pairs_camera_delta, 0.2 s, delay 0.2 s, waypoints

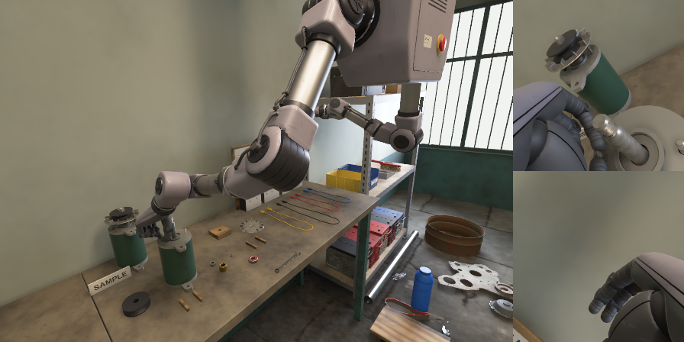R 188 -250 1248, -64 56 53, -62 -78 8, 36, tips 15 22 124, 23 73 126, 5 73 125, -11 40 66, -27 38 59. L -288 212 750, 6 96 28, 87 9 -48, 0, tips 15 -36 108, 22 -56 108, 5 -44 72, -11 -40 63, -27 -38 57. Base. Camera 556, -6 -96 -29

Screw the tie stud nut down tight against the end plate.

R: position x=-1 y=-1 z=+0 rotation rx=+0.0 ry=-0.2 rz=+0.0 grip=+1 thumb thumb_x=+0 thumb_y=+0 thumb_z=+0 index index_x=+0 index_y=+0 index_z=+0 ring ring_x=+0 ring_y=+0 ring_z=-1 little little_x=+0 little_y=+0 little_z=-1 | L: position x=-1 y=+0 z=+3 rotation rx=+1.9 ry=+36.0 rz=+10.8 thumb thumb_x=+1 thumb_y=-7 thumb_z=-3 index index_x=+0 index_y=+4 index_z=-2 middle middle_x=+0 middle_y=+0 middle_z=-4 ring ring_x=+0 ring_y=-1 ring_z=-3 little little_x=+0 little_y=-1 little_z=-3 | base forward=+0 left=+0 turn_left=+0.0
